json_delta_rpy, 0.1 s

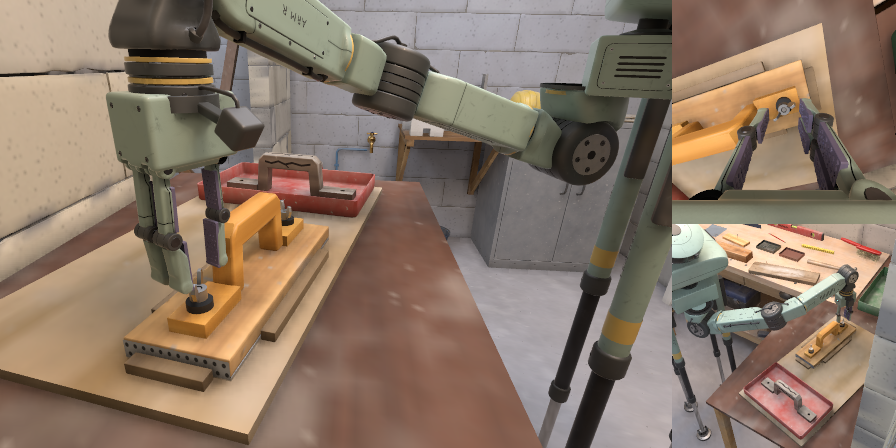R 534 578 997, 0 0 -100, 9 100 0, 38. Base. Camera 266 811 1169, 42 -82 -38, -88 -47 2

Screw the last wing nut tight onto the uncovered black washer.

{"arm": {"position": {"x": 0.7, "y": -0.3, "z": 0.1}, "rotation": {"roll": 0.0, "pitch": 0.0, "yaw": 11.7}}}
